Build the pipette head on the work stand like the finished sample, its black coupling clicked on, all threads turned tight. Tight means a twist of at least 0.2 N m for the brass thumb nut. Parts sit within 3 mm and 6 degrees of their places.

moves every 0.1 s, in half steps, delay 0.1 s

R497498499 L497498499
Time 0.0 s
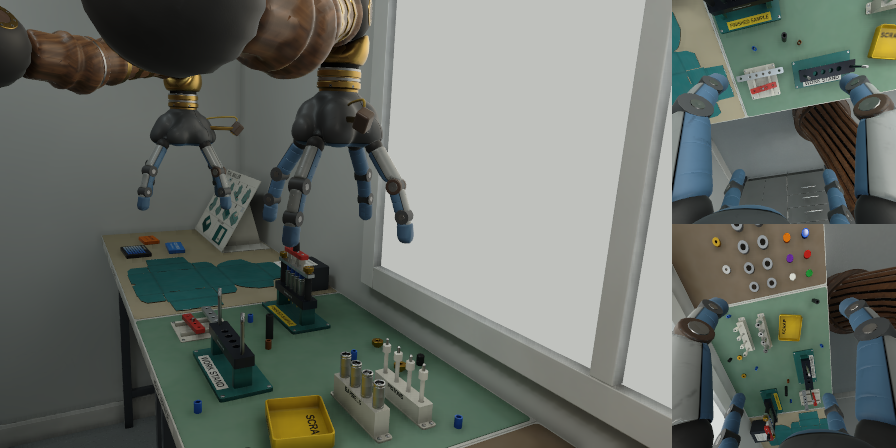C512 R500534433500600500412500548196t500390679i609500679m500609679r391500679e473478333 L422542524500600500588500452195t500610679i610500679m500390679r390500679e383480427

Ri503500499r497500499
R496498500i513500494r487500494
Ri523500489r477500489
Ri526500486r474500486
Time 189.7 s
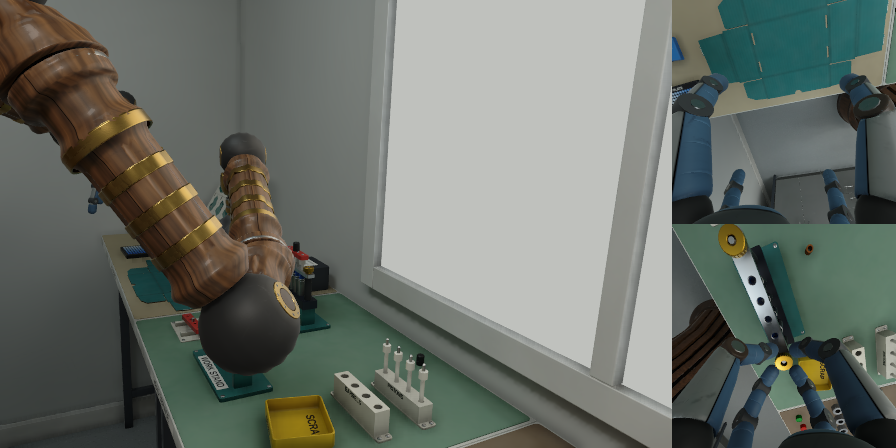C512 R460587478500600500580500440031t500475679i525499679m500525678r475500679e478553382 L348567631500600500588500452195t500610679i610500679m500390679r390500679e364507528

hold
hold
R497498499500454500500e540468503
R497498499500408500500
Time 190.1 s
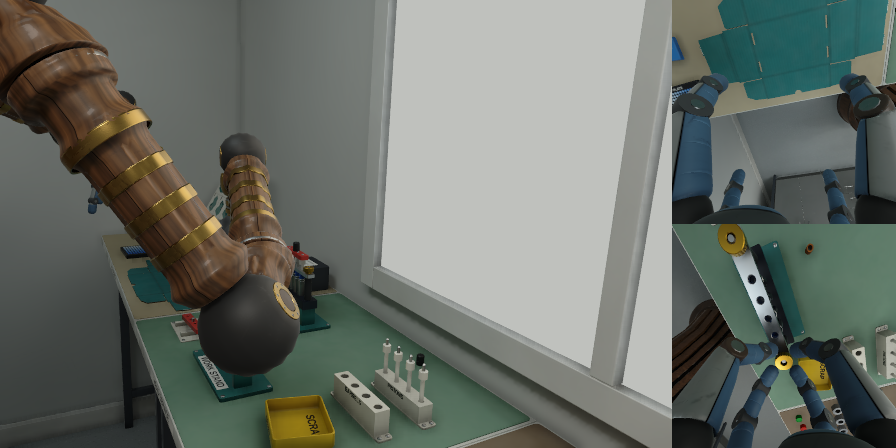C512 R460587478500600500587500451032t500475679i525500679m500526678r474500679e481551382 L348567631500600500588500452195t500610679i610500679m500390679r390500679e364508528

R501498497500392500500e581426504
R499498498500390500500
R499496498500390500500
R499496498498390501500e562422514
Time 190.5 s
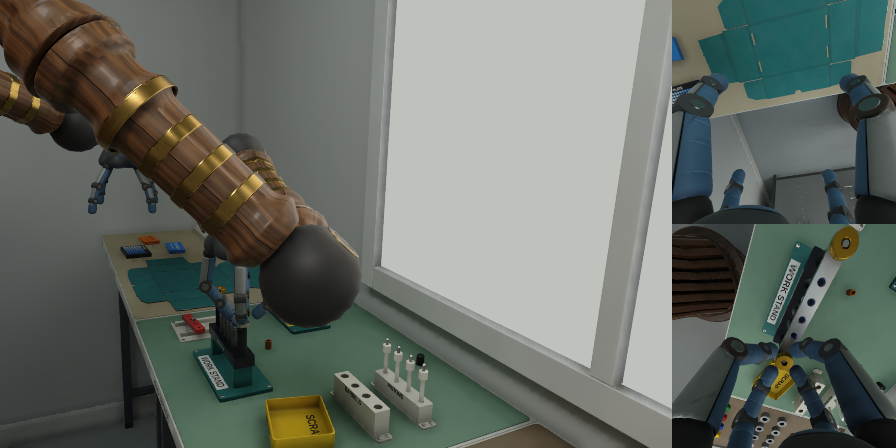C512 R460587478501600500598499522032t500475679i525500679m500526678r474500679e494539382 L348567631500600500588500452195t500610679i610500679m500390679r390500679e363508528

R497498499498390501500
R497498499501392502500e551424518
R497498499501394502500
R499496498498396501500
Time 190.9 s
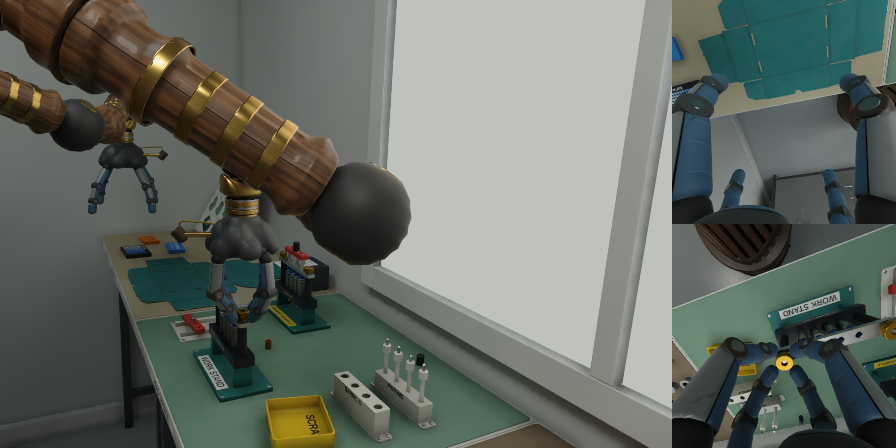C512 R460587478501600500550499587032t500475679i525500679m500526678r474500679e506522384 L348567631500600500588500452195t500610679i610500679m500390679r390500679e364508528

R499496498498396501500
R497498499500396500500e530430527
R497498499500396500500
R497498499498396501500
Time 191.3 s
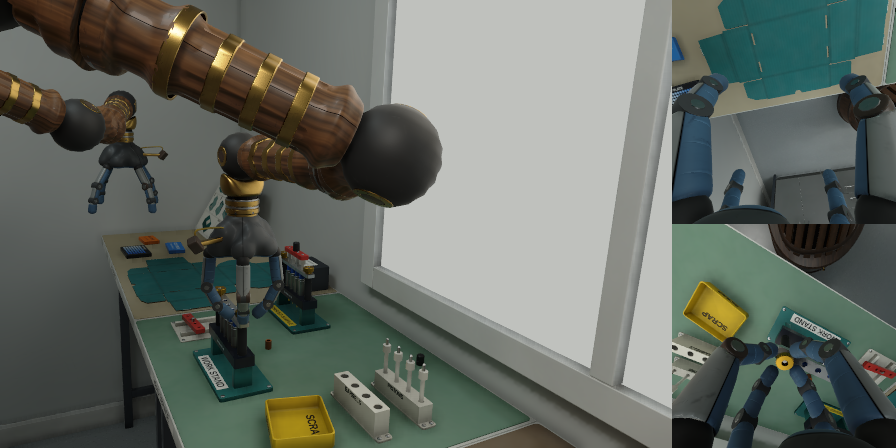C512 R460587478501600500463500593032t500475679i525500679m500526678r474500679e515503391 L348567631500600500588500452195t500610679i610500679m500390679r390500679e364507528

R497498499498398501500
R498496501501398502500
R497498499501398502500e514438529
R499498498500400500500
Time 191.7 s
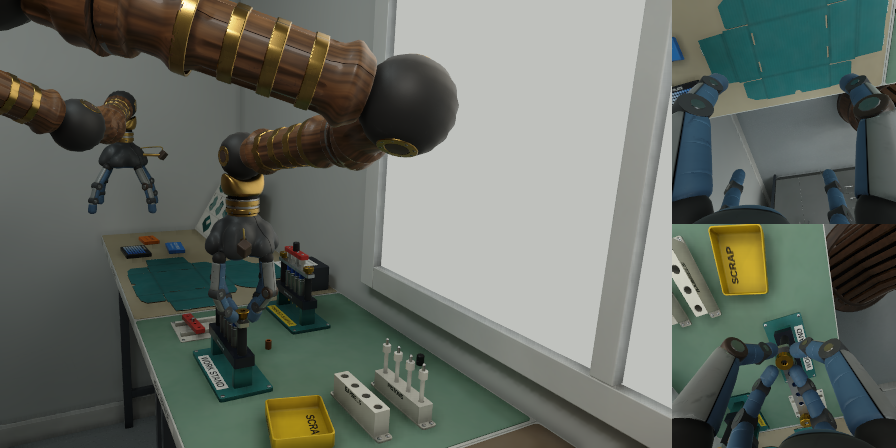C512 R461587478500600500412500548032t500475679i525500679m500526678r474500679e518494394 L348567631500600500588500452195t500610679i610500679m500390679r390500679e364508528

R497498499500400500500
R497496499500400500500
R497496499500402500500
R497498499500402500500
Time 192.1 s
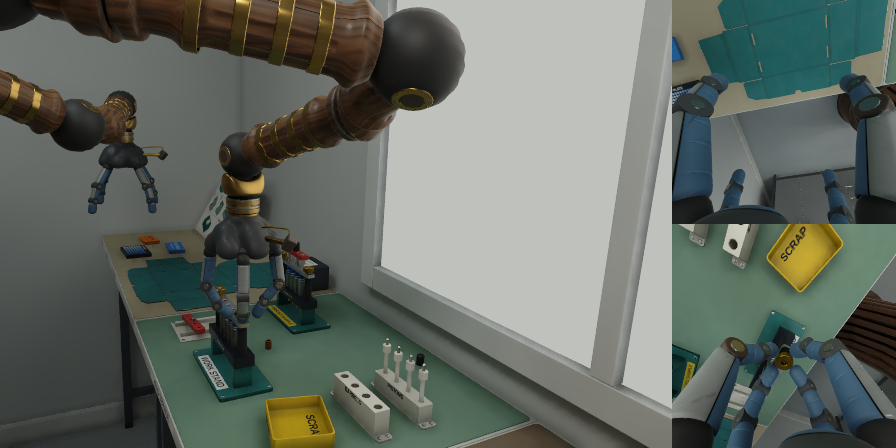C512 R460587478500600500404500473032t500475679i525500679m500526678r474500679e520481400 L348567631500600500588500452195t500610679i610500679m500390679r390500679e364508528

R497498499500402500500e499450535
R497498499500402500500
R499498498500400500500
R498498496499400498500
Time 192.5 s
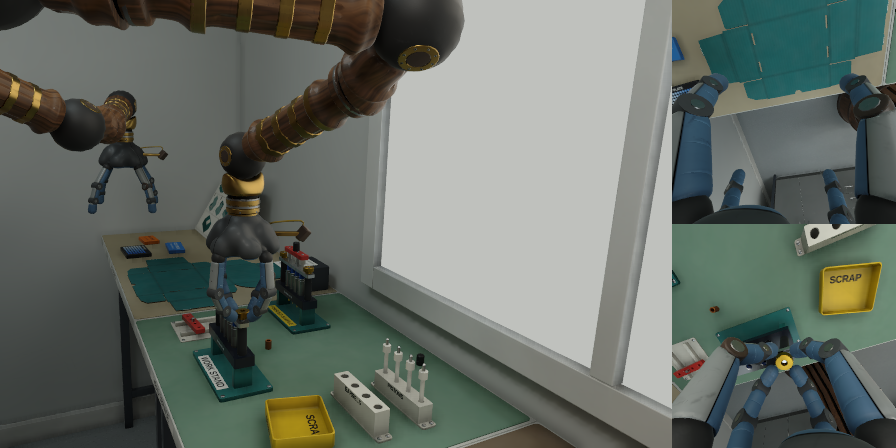C512 R460587478500600500448500415032t500475679i525500679m500526678r474500679e520470406 L348567631500600500588500452195t500610679i610500679m500390679r390500679e364507528

R497496499500402500500t500501500i499500500
R497496499500402500500t500506500i495500500m500496501r505500500e489458537
R497498499500402500500
R497498499500420500500t500506500i495500500m500495500
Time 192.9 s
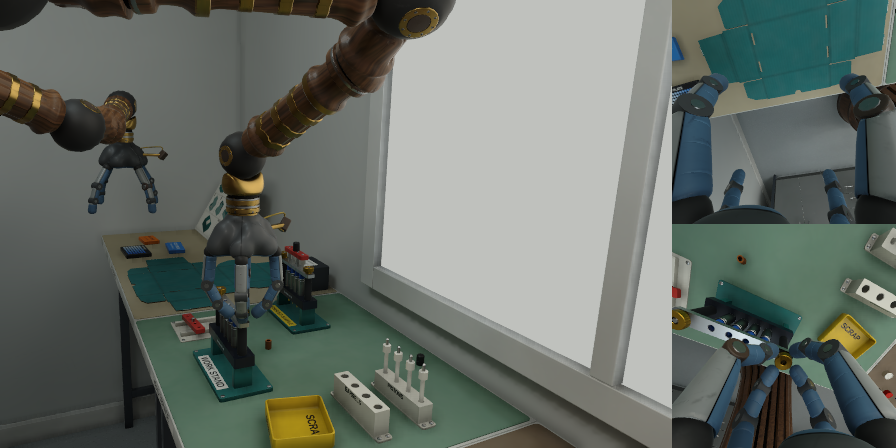C512 R461586478501600500521500402027t500478679i523500679m500524679r476500679e519460413 L348567631500600500588500452195t500610679i610500679m500390679r390500679e364508528

R499498498500460500500t500501500i494500500m500494500r505500500
R498498496t500500499i494500499m500494499r501500499
Rt500504498i497500498m500497498r503500498
Rt500510496i491500495m500491495r510501495
